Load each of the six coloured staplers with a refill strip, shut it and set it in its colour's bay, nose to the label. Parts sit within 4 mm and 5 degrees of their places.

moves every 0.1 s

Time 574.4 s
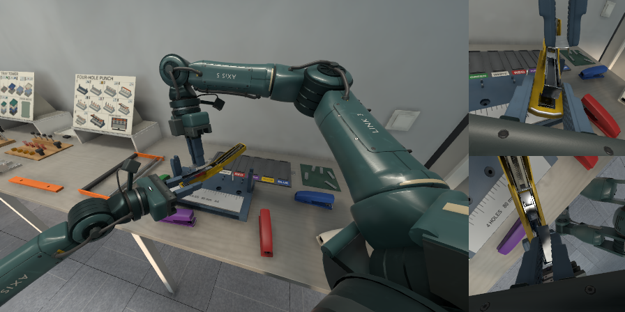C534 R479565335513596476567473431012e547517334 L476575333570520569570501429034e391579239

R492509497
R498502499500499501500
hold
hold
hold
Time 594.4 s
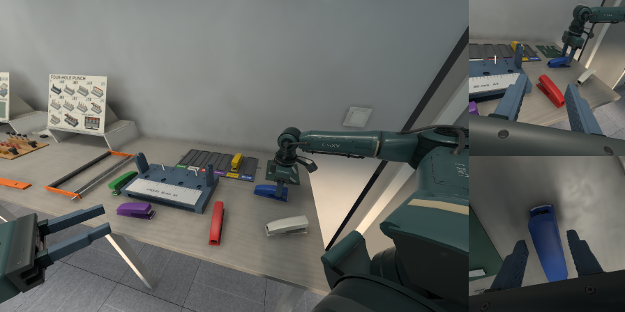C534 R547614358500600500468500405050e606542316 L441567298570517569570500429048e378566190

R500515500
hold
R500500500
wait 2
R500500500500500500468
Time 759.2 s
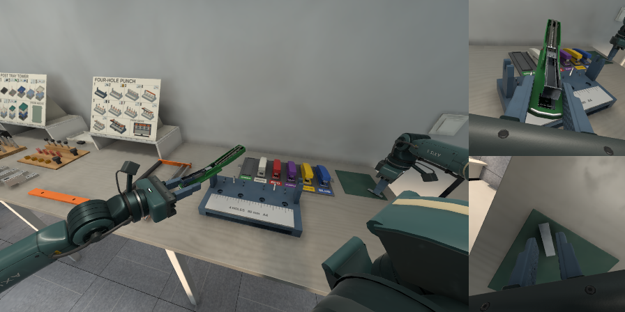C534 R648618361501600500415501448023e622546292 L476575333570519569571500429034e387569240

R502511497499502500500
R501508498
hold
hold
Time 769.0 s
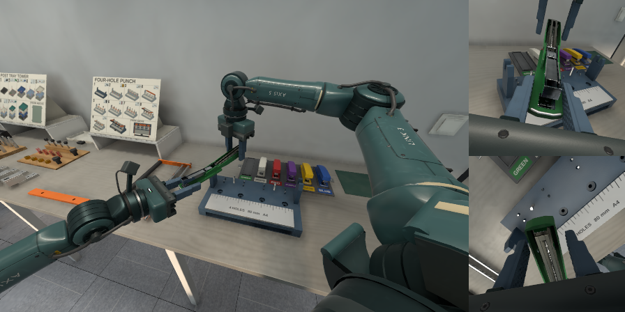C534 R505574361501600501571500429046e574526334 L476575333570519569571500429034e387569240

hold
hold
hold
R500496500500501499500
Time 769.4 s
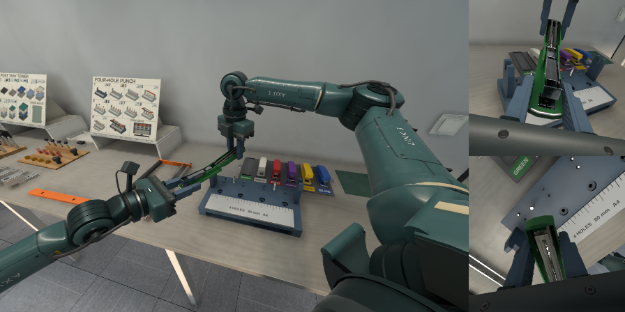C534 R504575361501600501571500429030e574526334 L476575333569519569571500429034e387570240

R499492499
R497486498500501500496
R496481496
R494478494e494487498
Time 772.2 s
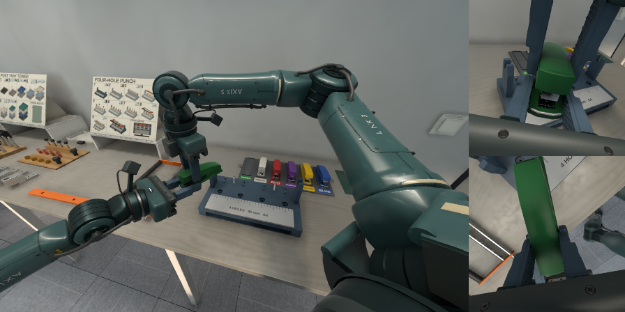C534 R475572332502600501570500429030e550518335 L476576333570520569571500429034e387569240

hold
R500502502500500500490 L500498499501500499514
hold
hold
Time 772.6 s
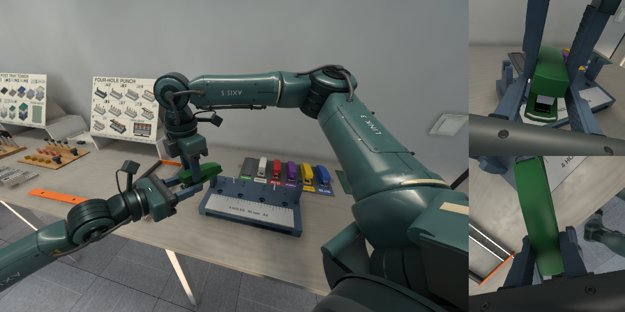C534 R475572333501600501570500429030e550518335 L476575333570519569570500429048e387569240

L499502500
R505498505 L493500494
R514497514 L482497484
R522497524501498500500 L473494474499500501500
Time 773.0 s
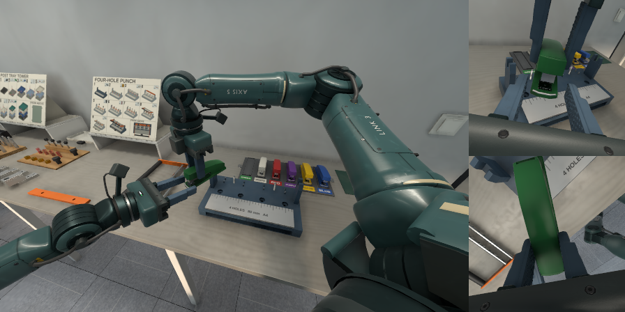C534 R479572337501600501571500429030e552519335 L471574328570519569571500429048e384567236

R527498530501496499500 L467493468
R528502535500494499500e524505499 L464493465e482488450
R529505540500492499500e522507499 L463493464500500499500e490510443
R529507542500490500500e521508499 L465494463
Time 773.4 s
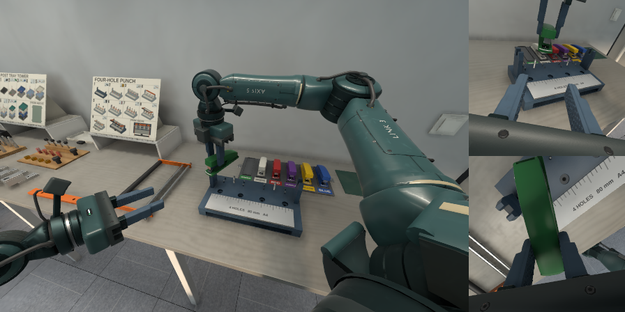C534 R491573352502600501577499437030e562521335 L456571313569519569571499429048e377562216

R529508542500489500500 L464493463501501499500
R529508542500489500500 L466494465
R528508542500489500500 L470495469
R528510542500489500500 L478497479501500500500
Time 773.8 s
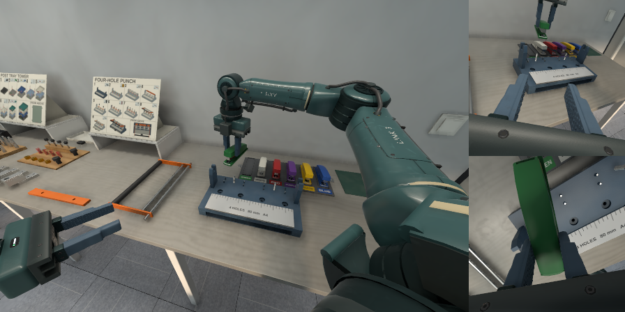C534 R503577370501600501587499450030e569526335 L442569300570518569571500429048e377563193

R527514540501489500500 L490499490
R526520538501489500500
R524526536500488500500
R521532532500489500500 L500500500
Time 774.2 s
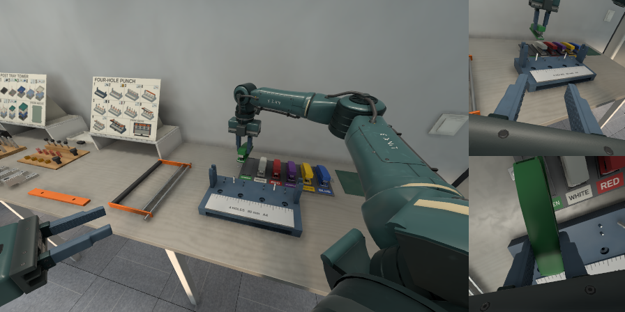C534 R515587386501600501594499466030e571531336 L441568298570518570571500429048e377562189

R518537528501490500500
R512538519501492500500
R506536510
R501525502
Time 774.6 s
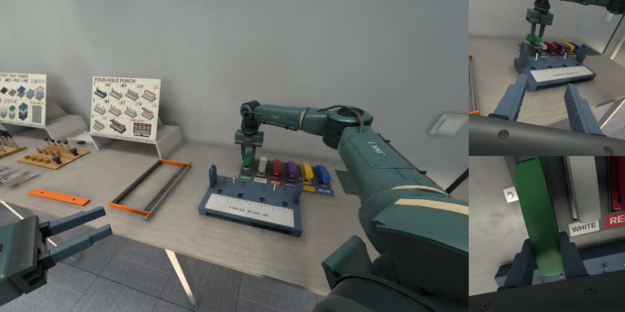C534 R519602393501600501597499474030e569539337 L441568298570518569571500429048e377562189

R499511500
hold
hold
R500499500
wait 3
R502507509499499501500
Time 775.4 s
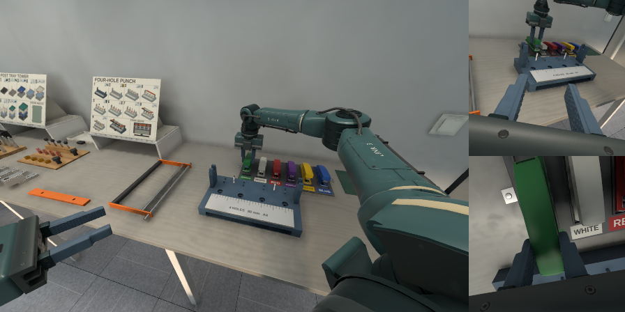C534 R519604393501600501597499474030e569540337 L441568298570518569571500429048e377562189

R504515517499498502500
R504519518498498502500
R503519515
R502515509
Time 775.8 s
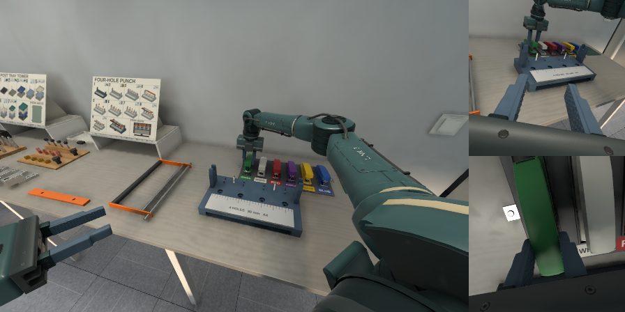C534 R521611400499600499597501477030e563545338 L441568298570518569571500429048e377562189

R501511504
R500505501
hold
hold
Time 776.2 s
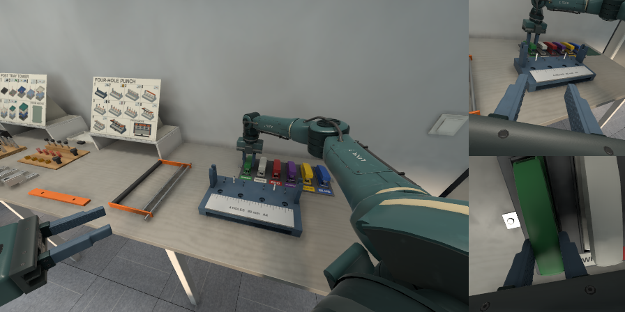C534 R521613401499600500597501476030e561546339 L441568298570518569571500429048e377562190

hold
hold
R500503499498499501520
hold
hold
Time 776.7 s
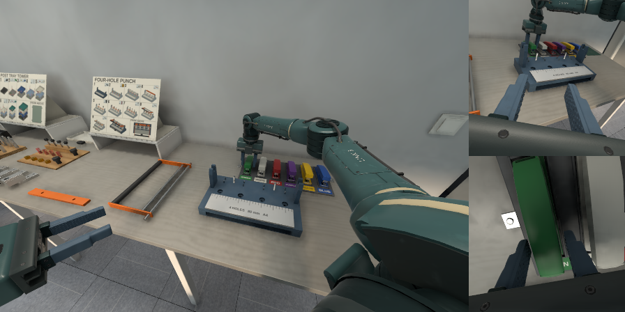C534 R521614401499600499597501477048e561546339 L441568298570518569571500429048e377562189

hold
hold
hold
R500492500
R500478500501500500500
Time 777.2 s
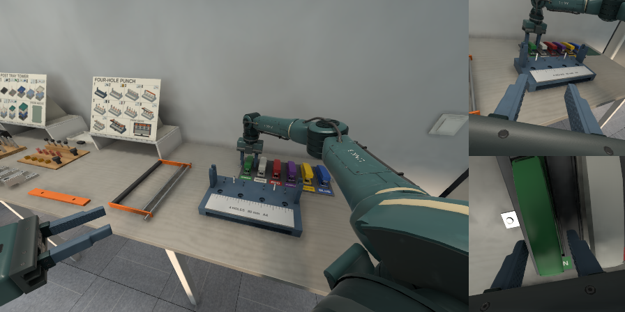C534 R521613401499600498597501477050e561546339 L441568298570518569571500429048e377562189

R500465497e509478498
R498460491501500499500e512477497
R496462481501500499500e519481495
R492467470e524483493
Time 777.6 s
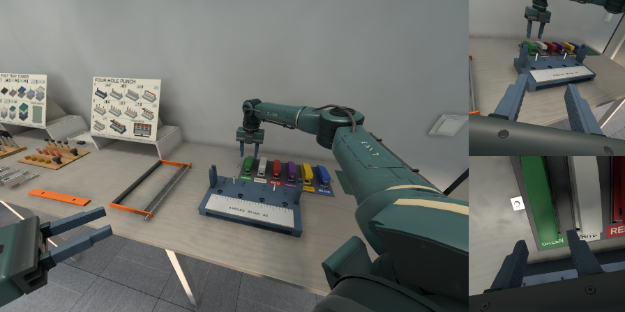C534 R520598397499600500597501477050e567538338 L441569298570518569571500429048e378562189

R491471461
R490472458
R490473458
R490473458
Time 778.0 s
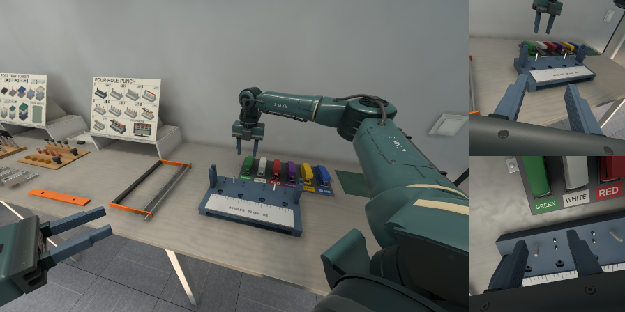C534 R516586380499600501597501477050e576532334 L441569298570518569571500429048e377562189

R491474460500500500500
R491477464
R494484475
R497493488
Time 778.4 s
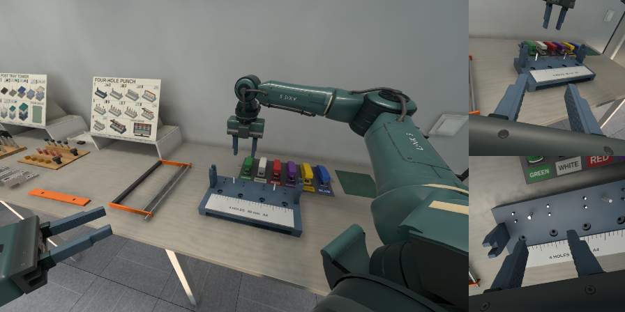C534 R512576365499600501597502477050e580528332 L441569298570518569571500429048e377562190

hold
hold
hold
hold
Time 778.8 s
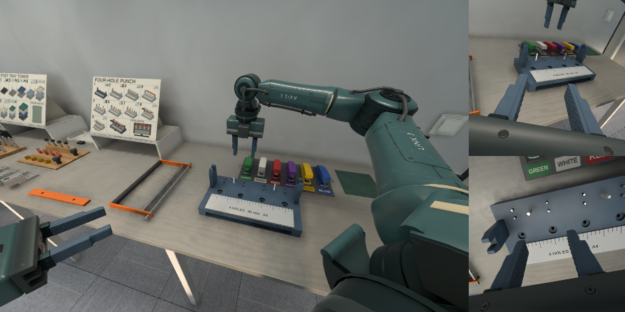C534 R512576365499600501597502477050e580528332 L441569298570518569571500429048e377562189

hold
hold
hold
hold
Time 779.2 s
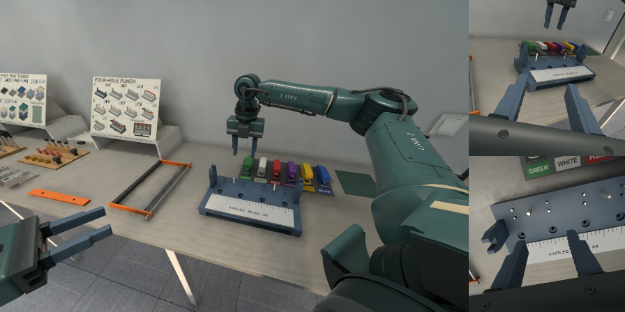C534 R512576365499600501597502477050e580528332 L441569298570518569571500429048e377562189

hold
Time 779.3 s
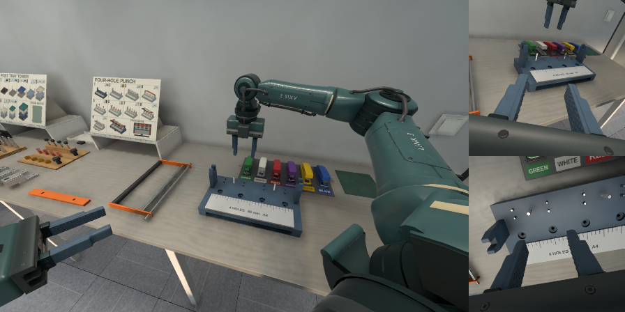C534 R512576365499600501597502477050e580528332 L441569298570518569571500429048e377562189

hold
hold
hold
hold
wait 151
done
